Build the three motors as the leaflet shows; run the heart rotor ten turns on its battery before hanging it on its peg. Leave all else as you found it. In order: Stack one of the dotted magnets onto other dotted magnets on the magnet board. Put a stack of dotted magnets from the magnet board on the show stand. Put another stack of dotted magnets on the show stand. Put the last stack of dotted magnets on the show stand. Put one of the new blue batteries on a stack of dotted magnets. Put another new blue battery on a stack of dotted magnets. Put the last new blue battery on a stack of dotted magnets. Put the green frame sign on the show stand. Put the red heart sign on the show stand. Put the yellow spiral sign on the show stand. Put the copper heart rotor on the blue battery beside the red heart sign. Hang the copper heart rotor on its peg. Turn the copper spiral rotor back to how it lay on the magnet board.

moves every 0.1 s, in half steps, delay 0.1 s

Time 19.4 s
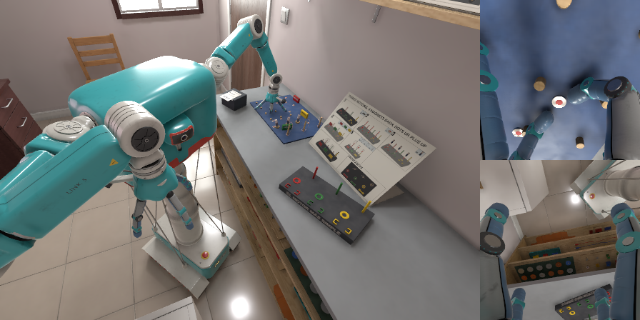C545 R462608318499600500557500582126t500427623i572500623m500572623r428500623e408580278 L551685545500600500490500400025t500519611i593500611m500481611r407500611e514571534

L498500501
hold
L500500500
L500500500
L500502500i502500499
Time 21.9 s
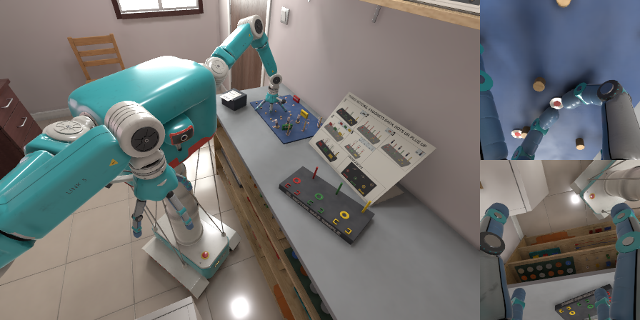C545 R462608318499600500557500582126t500427623i572500623m500572623r428500623e408580278 L551686545500600500490500400010t500512611i593500611m500489611r411500614e515572534

Li495500504r503500503
L500498500
L501490502t500496497i495500504m500507496r504500503
L501482502500498500500t500497498i495500504m500505497
L501474504500496500500t500498499i495500504m500503498r502500501
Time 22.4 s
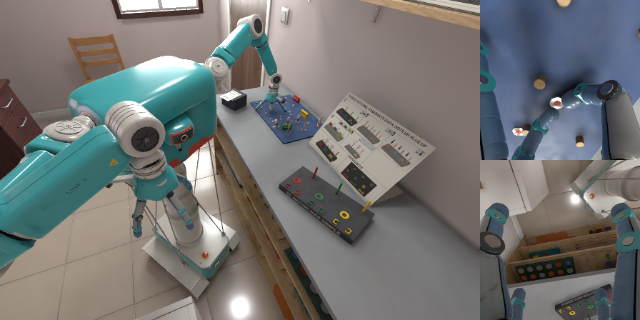C545 R462608318499600500557500582126t500427623i572500623m500572623r428500623e408580278 L551685546500600500490500400010t500512611i589500614m500489611r413500616e514571534

L501466508500494500500i499500501r498500498
L501454521500486500500i502500499r496500497
L502442531500478500500
L505446538500472500500
L506462542500470500500
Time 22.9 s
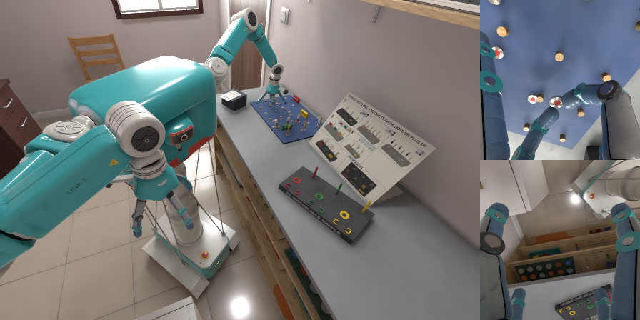C545 R462608318499600500557500582126t500427623i572500623m500572623r428500623e408580278 L551673551500600500504500400009t500512611i588500616m500489611r413500616e508566535

L507484544500468500500
L505504545500468500500i503500498r497500498
L504518535499476498500
L503526520500486500500
L501528510502494499500
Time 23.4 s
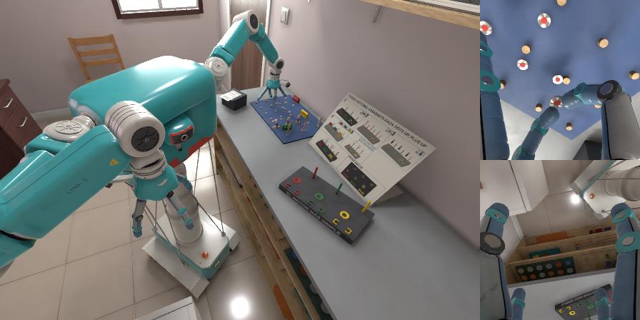C545 R462608318499600500557500582126t500427623i572500623m500572623r428500623e408580278 L553673561500600500530500405009t500512611i590500614m500489611r411500614e509568535

L499526504
L506508498
L517484494500500500500
L533464491
L550454485
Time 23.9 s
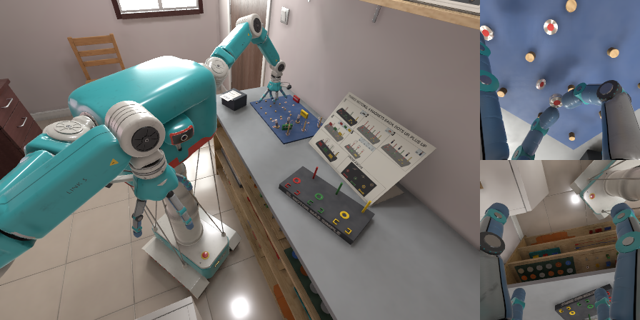C545 R462608318499600500557500582126t500427623i572500623m500572623r428500623e408580278 L556675561500600500532500405009t500512611i591500613m500489611r410500614e513570534

L561466481m500503499
L565484479t500499499
L545500484t500496501i506500495m500503502r494500495
L519504493m500503502
Lt500496501m500503501
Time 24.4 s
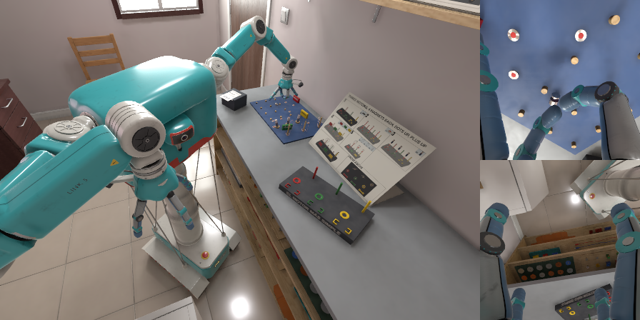C545 R462608318499600500557500582126t500427623i572500623m500572623r428500623e408580278 L570670557500600500532500405002t500508610i593500612m500493610r408500612e517573532

Lt500495500m500504500
Lt500498498i500500499m500504497r500500499
L500498500t500498498i498500502m500504497r502500502
L503500497i497500502
L511504483t500503500i499500501m500498499r501500501
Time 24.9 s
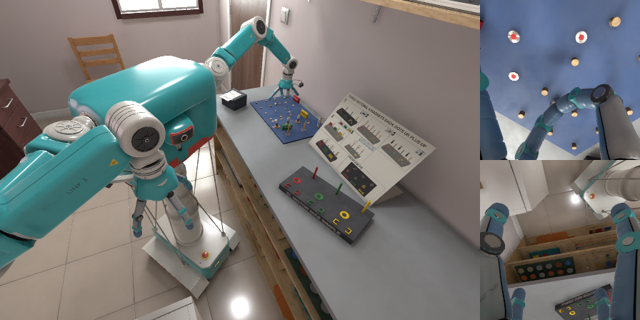C545 R462608318499600500557500582126t500427623i572500623m500572623r428500623e408580278 L570670557500600500532500405000t500505611i595500610m500495611r405500610e518573532

L523510469t500510501i501500499m500490500r499500499
L535516454t500513501i503500498m500486500r498500498
L538518451t500511500
L530514460
L519508474r497500497
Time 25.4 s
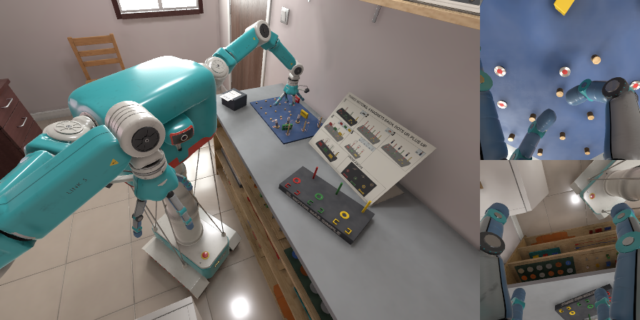C545 R462608318499600500557500582126t500427623i572500623m500572623r428500623e408580278 L578674546500600500531500405021t500518611i596500609m500483611r406500611e523576530

L507502489
Li501500499r497500497
hold
hold
hold
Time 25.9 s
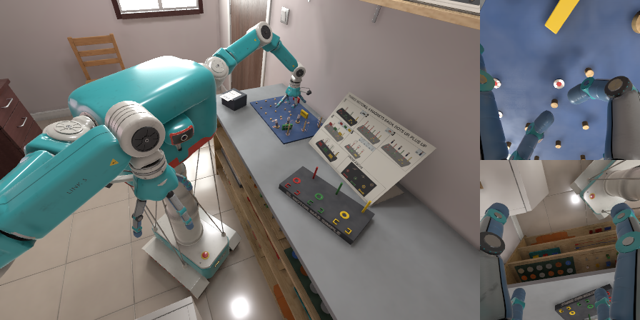C545 R462608318499600500557500582126t500427623i572500623m500572623r428500623e408580278 L579675544500600500532500405025t500520611i595500610m500481611r406500611e524578529

hold
hold
hold
L500498500
hold
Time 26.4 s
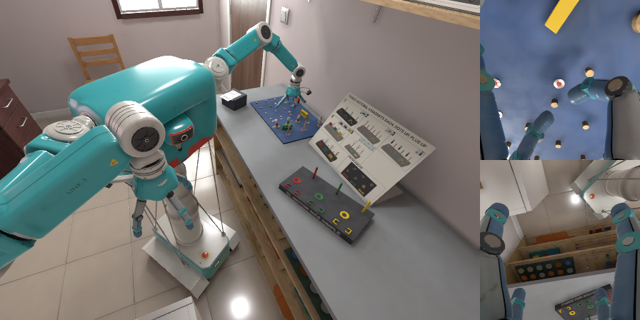C545 R462608318499600500557500582126t500427623i572500623m500572623r428500623e408580278 L579675544500600500532500405025t500520611i595500610m500481611r406500611e524578529

hold
hold
hold
hold
hold
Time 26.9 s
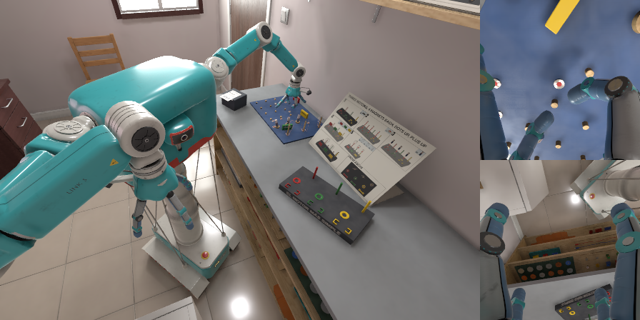C545 R462608318499600500557500582126t500427623i572500623m500572623r428500623e408580278 L580675544500600500532500405025t500520611i595500610m500481611r406500611e525578529

hold
hold
hold
hold
hold
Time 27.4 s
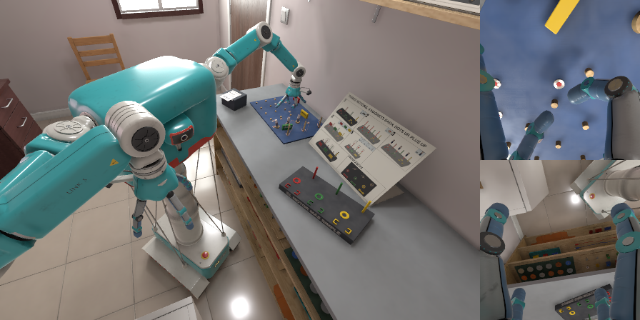C545 R462608318499600500557500582126t500427623i572500623m500572623r428500623e408580278 L580675544500600500532500405025t500520611i595500610m500481611r406500611e525578529

hold
hold
hold
hold
hold
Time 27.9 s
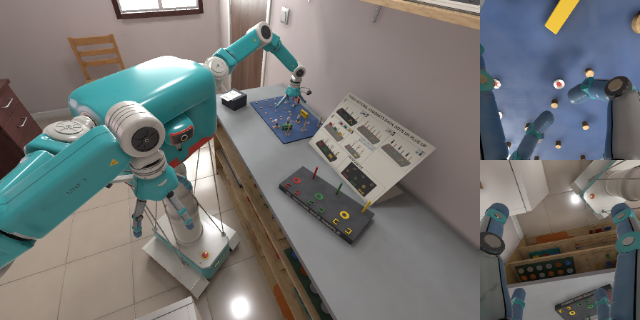C545 R462608318499600500557500582126t500427623i572500623m500572623r428500623e408580278 L580675544500600500532500405025t500520611i595500610m500481611r406500611e525578529

hold
hold
hold
hold
hold
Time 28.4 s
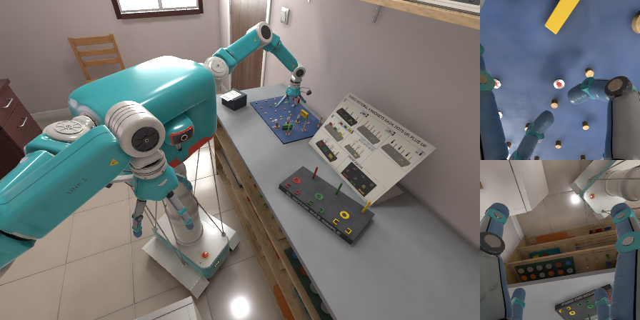C545 R462608318499600500557500582126t500427623i572500623m500572623r428500623e408580278 L580675544500600500532500405025t500520611i595500610m500481611r406500611e525578529

hold
L501512502
L501528502
L501538502
L498538501
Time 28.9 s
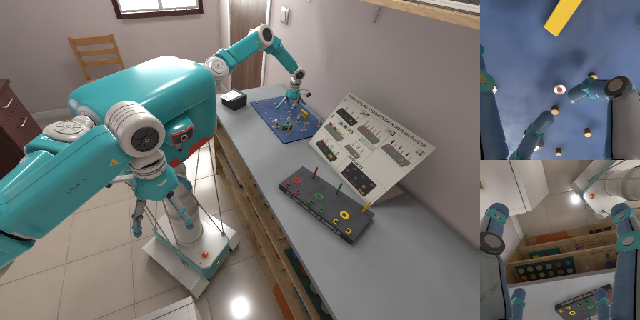C545 R462608318499600500557500582126t500427623i572500623m500572623r428500623e408580278 L580679544500600500532500405025t500520611i595500610m500481611r406500611e526580528

L498532501
L498524501
L500514500
hold
Lt500500501m500499501r496500496
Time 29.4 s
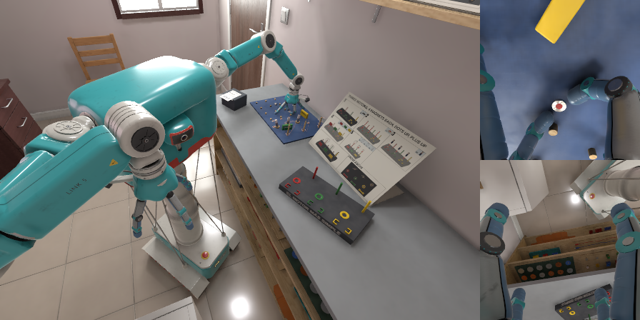C545 R462608318500600500557500582126t500427623i572500623m500572623r428500623e408580278 L580686544500600500532500405024t500519610i595500610m500481610r406500610e529585527

Lr495500496
hold
Lr498500498
Lr501500500
L499500503t500500502r501500501
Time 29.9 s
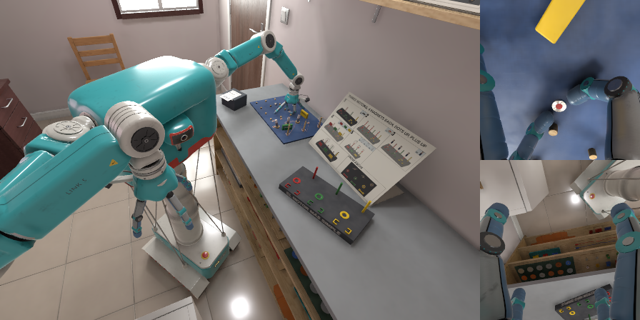C545 R462608318499600500557500582126t500427623i572500623m500572623r428500623e408580278 L580686544500600500532500405024t500519610i595500610m500481610r403500607e529585527

Lm500498502
Lt500496501m500504501
L498500501t500496500
Lt500495500m500505500
L498500501t500496500m500505500
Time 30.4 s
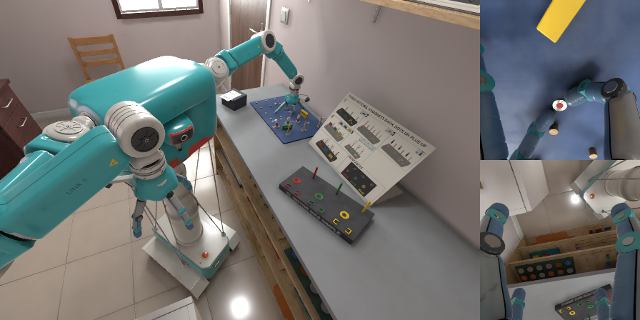C545 R462608318499600500557500582126t500427623i572500623m500572623r428500623e408580278 L580686545500600500532500405018t500515611i595500610m500484611r403500608e529584527

Lt500496500m500505500
Lt500496500m500505500
Lt500498500m500502500
Lt500499499i501500499m500503498r501500501
Lt500498497i499500501m500505496r504500503
Li497500502r505500504
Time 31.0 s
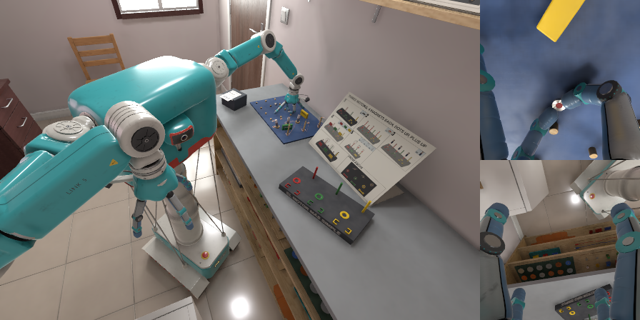C545 R462608318499600500557500582126t500427623i572500623m500572623r428500623e408580278 L580686545500600500532500405010t500512611i595500610m500488611r404500608e529584527

Lt500497498i496500503m500505497r505500504
L500498500r505500504
Li495500504r505500504
hold
Lt500496498i495500504m500507496r505500504
L498496501i495500504r505500504
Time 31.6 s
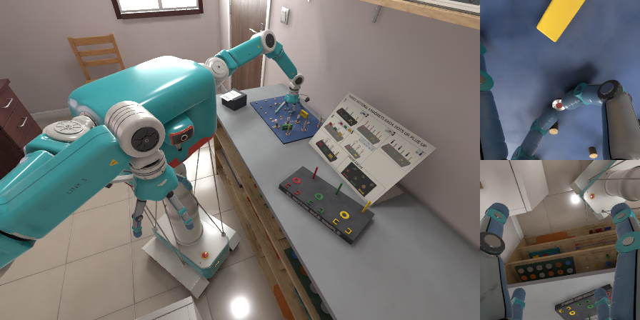C545 R462608318499600500557500582126t500427623i572500623m500572623r428500623e408580278 L580686545500600500532500405010t500512610i591500613m500489610r408500612e529584527

L498486501i495500504m500506497
L497474503t500497498m500505497r505500504
L491464510
L483454519i500500499m500504498r501500501
L472440529t500498499r499500499
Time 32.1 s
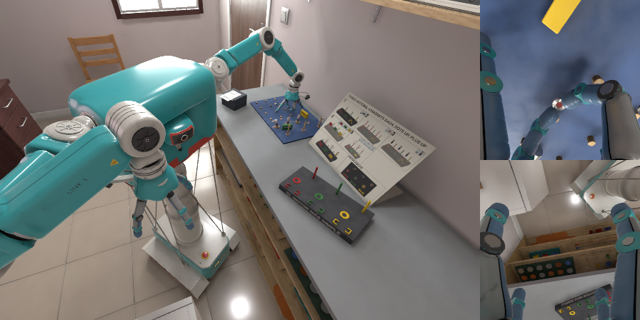C545 R462608318499600500557500582126t500427623i572500623m500572623r428500623e408580278 L579681546500600501532501405010t500512611i586500617m500489611r413500616e527581528

L463436539i502500498m500503498r498500498
L457450545i504500497
L453470548r496500497
L452484551i505500496
L455492548
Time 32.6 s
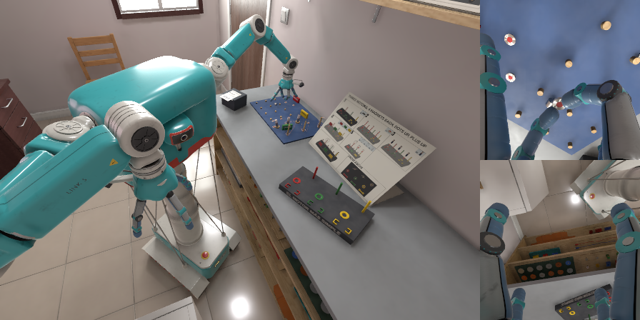C545 R462608318499600500557500582126t500427623i572500623m500572623r428500623e408580278 L569668556500600500532500405010t500512611i585500617m500489611r415500617e516571533

L467502537
L480510522i505500497
L491516510
L497516503
Lr497500497
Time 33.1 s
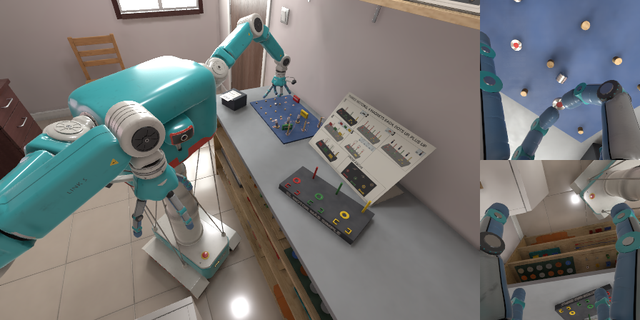C545 R462608318499600500557500582126t500427623i572500623m500572623r428500623e408580278 L561670564500600500532500405010t500512611i588500615m500489611r413500616e515571533

Li500500499
hold
Li498500501
Li497500502
hold
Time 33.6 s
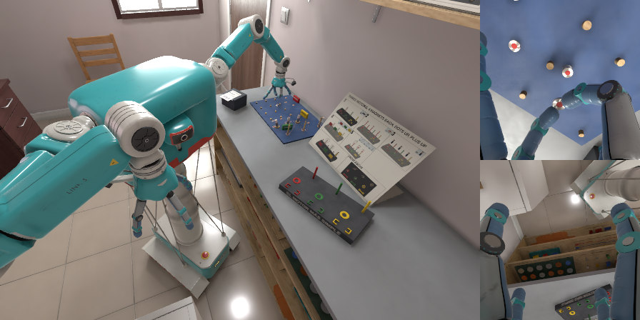C545 R462608318499600500557500582126t500427623i572500623m500572623r428500623e408580278 L561671564500600500532500405010t500512611i588500614m500489611r413500616e515571533

L503498501500496500500
L510498505501486497500
L520500508503476497500
L526500512504468494500
L527500512504464492500
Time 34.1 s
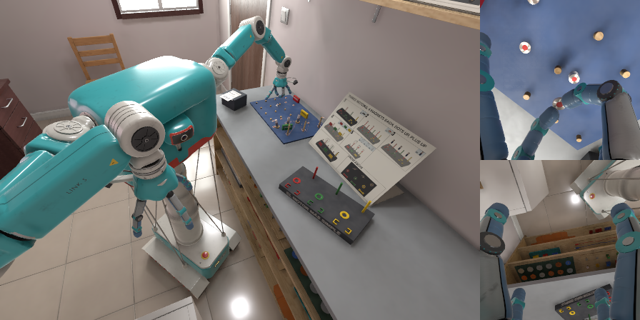C545 R462608318499600500557500582126t500427623i572500623m500572623r428500623e408580278 L564671565502600502544501410010t500512611i586500616m500489611r413500616e517572533

L528500513504464492500
L528500513504464492500
L528500513504466492500
L527500512504466492500
L528500513504464492500
